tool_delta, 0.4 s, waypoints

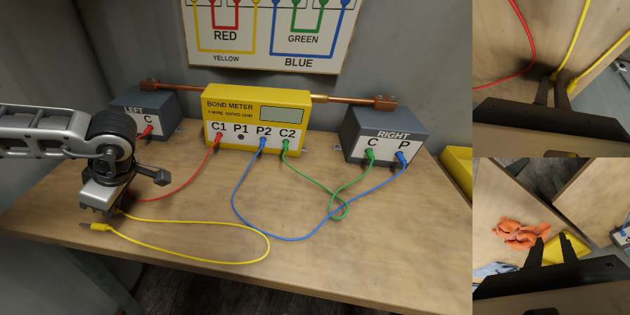R 466 212 42, 26 93 27, -72 0 69, 32. L -261 380 279, -38 92 6, -14 0 -99, 13. Base. Head 18 41. Camera 396, 0 65 76, 100 0 0

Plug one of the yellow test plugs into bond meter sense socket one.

L494494450508501517488 B500500500 E501500
